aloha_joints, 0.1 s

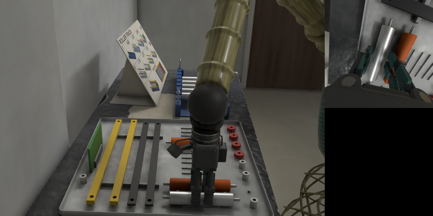R joints 131 -16 47 91 -36 -49 72, 614 298 803, 1 -1 -100, -5 -100 1, 42. Torso joints 479. Base. Camera 720 989 1335, -1 -91 -41, -100 1 1
[2.285, -0.288, 0.828, 1.593, -0.622, -0.852, 1.262, 0.38, 0.479, 0.000, 0.000, 0.000]

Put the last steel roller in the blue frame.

[2.262, -0.284, 0.835, 1.594, -0.660, -0.848, 1.289, 0.38, 0.480, 0.000, 0.000, 0.000]
